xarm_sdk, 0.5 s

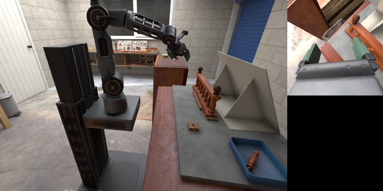R 433 196 251, 43 61 -66, 82 -57 1, 93. Base. Camera 316 -665 398, -11 89 -44, 99 13 0
arm.set_servo_cartesian([432.7, 195.6, 250.9, 179.4, -48.5, 55.5])
arm.set_gripper_position(838)
base.move(0.0, 0.0, 0.0)

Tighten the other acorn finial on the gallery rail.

finish()
